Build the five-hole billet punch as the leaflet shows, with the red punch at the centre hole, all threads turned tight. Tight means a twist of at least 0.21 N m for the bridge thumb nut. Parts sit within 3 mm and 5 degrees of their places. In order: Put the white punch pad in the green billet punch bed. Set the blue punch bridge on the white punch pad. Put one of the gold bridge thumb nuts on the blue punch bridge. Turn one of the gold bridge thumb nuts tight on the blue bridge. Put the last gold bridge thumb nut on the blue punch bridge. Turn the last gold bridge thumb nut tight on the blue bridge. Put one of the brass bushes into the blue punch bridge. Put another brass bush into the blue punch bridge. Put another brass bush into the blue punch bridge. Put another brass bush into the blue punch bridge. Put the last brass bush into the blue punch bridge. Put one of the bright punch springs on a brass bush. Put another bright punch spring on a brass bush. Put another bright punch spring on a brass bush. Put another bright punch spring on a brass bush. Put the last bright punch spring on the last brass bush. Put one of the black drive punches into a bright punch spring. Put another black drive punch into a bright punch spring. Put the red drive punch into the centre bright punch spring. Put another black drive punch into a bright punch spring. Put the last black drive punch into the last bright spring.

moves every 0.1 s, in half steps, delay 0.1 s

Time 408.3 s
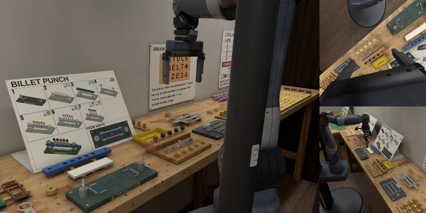C515 R520535462500600500410500456110e552474384

hold
B502497503
B506489509
B512478518
B518468527
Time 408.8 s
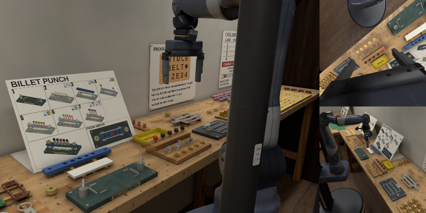C515 R521535465500600500411500454110e554474388

R503500503 B523459535
B527453540
B530448545
B532445548
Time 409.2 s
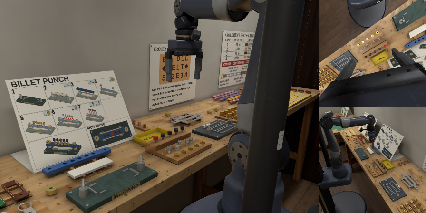C515 R522535479500600500418500443110e565474407

B532445548
B532446547
B528451542
B525456538
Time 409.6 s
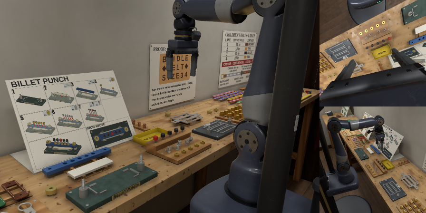C515 R522535496500600500426500432110e574474431

B520463531
B515472524
B510483515
hold
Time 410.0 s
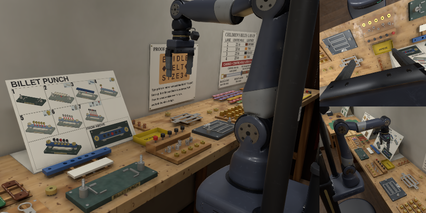C515 R520535505500600500432500427110e577474443

hold
hold
hold
hold
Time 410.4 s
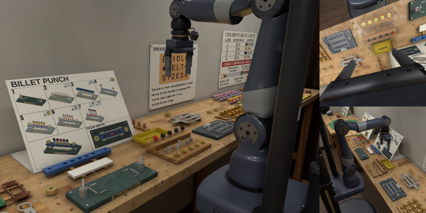C515 R520535505500600500432500427110e577474444

hold
R490508488500492500460
R476520476500484500460
R459532459500474500460
R447542446500464500460
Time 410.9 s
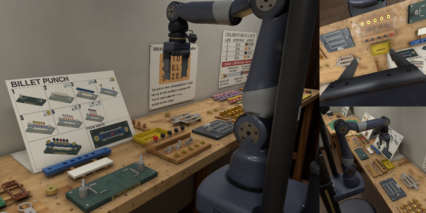C515 R515539500501600500440500420088e577474444

R439548436500458500468
R438550435499456501500
R435552435499456501500
R435552435499456501500
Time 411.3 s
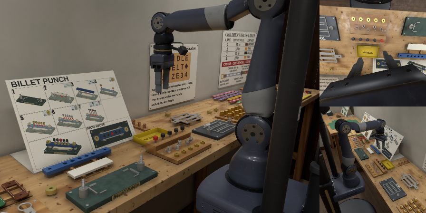C515 R501550486501600500469501405056e572474446

R435552432499456501500
R435552432499456501500
R433552434499454501500
R433552434499454501500
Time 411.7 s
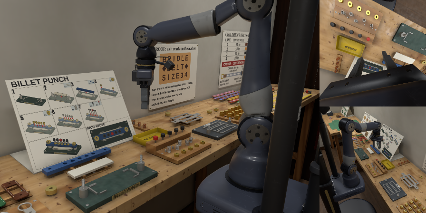C515 R487562472501600500502500400056e562476448

R433552434500456503500
R433552434500456503500
R436552433499456501500
R435552435499456501500
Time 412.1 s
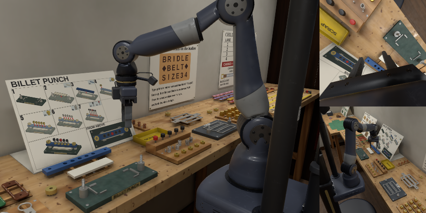C515 R472573457501600501536500407056e547479447

R435550435499456501500
R435552435499456501500
R438552438499458501500
R444550443499462501500
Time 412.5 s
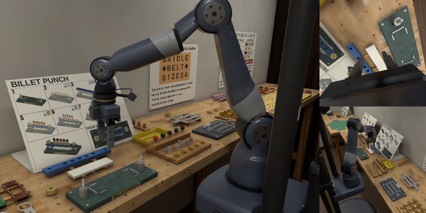C515 R457585443501600500564500423056e531486443

R463542461499472501500
R479534478500484500500
R491518492
R499504499500498503500
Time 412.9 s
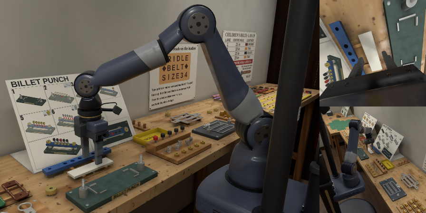C515 R451592437501600500574500433056e524491440

R501498501
hold
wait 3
R504498501
hold
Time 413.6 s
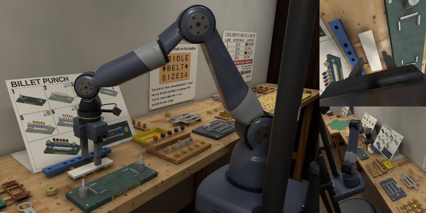C515 R451592437500600500574500433056e524491440

hold
R501498501
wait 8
R501510501
R500522503499502499500
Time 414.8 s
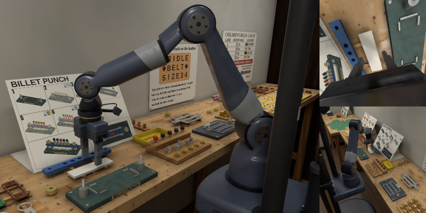C515 R451593437500600500574500433056e524491440

R499528504
R500526503
R501514501
hold
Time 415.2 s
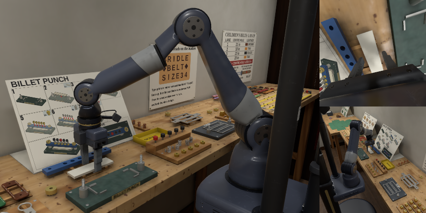C515 R451598438501600500574499432056e521493441

R501500501
R503500500500500500460
R503498500500500500460
R501498501500500500460
R501498501500500500460
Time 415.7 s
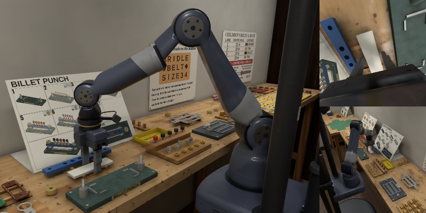C515 R451598438501600500574499432042e521493441

R501498501500500500460
hold
hold
R503492500
R504482498
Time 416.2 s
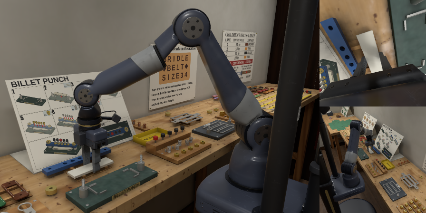C515 R451598438501600500574499432039e521493441

R518468486
R534460472
R553466454
R567478442
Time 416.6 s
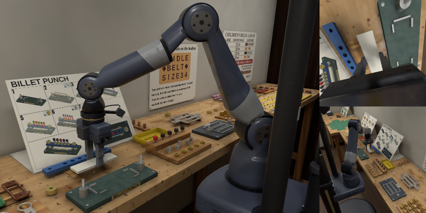C515 R458591432501600500574500432039e529488438

R569488439
R567496442500498500500
R548506460
R530512476
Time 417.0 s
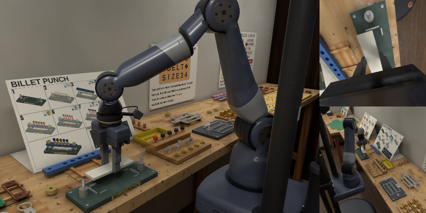C515 R471590420500600501574500433039e538483435

R515510489
hold
hold
hold
hold
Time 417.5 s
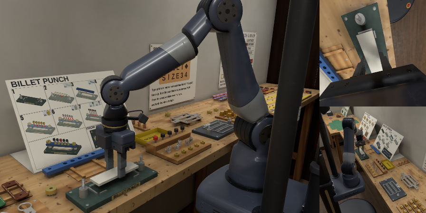C515 R472592418500600500574500433039e538483434

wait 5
R500512500
R500524500
R500528500499502501500
R501522501
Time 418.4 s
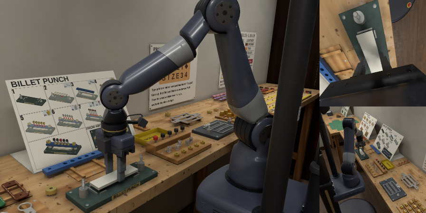C515 R472596418500600500574500433039e536485433

R501512501
hold
hold
R501502501500500500510
R501502501500500500509
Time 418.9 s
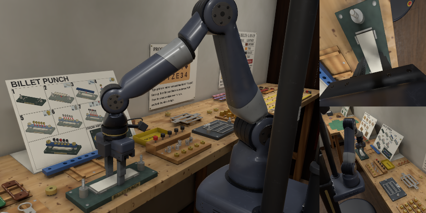C515 R472597418500600500574500432041e535485433

hold
hold
R501492501
R501482501
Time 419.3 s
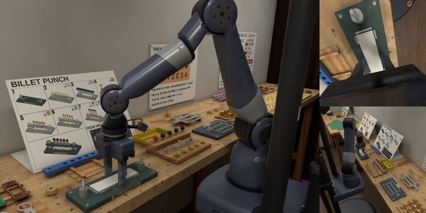C515 R472597418500600500574500432048e535485433

R491470510
R472458528
R451462547500498500497
R433478561500498500497
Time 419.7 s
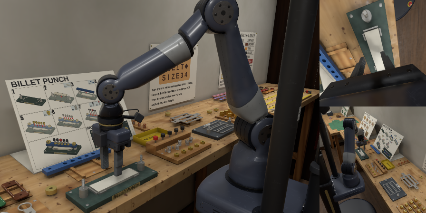C515 R466590424500600500574500433047e535485436

R424492569
R423496573
R424496571
R428498567
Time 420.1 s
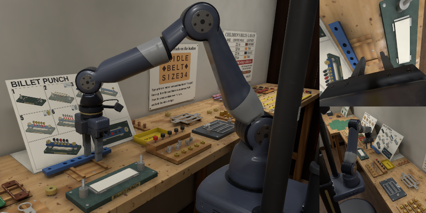C515 R449588439501600499574499433045e524491442

R440506556
R459514539
R478514521
hold
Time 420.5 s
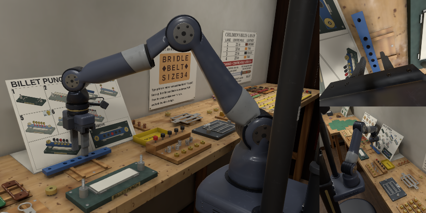C515 R439591448501600499574499433045e516498445

hold
hold
hold
R503498500500498500500
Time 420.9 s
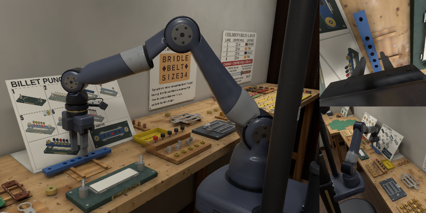C515 R439591448500600500574500433045e516498445

hold
hold
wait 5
R500516503500502500500
R500534503501504501500
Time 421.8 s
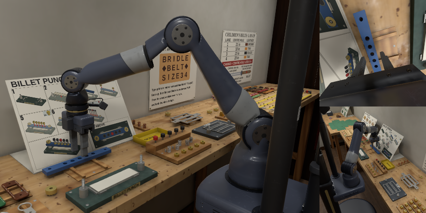C515 R439592448500600500574499433045e515498445

R502540504
R504534501
R503518500
hold
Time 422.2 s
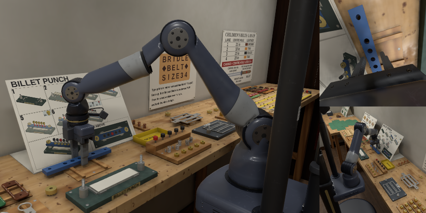C515 R439600449500600500574500432045e513501445

hold
R501498501500500500460
R501498501500500500460
R503498500499500501460
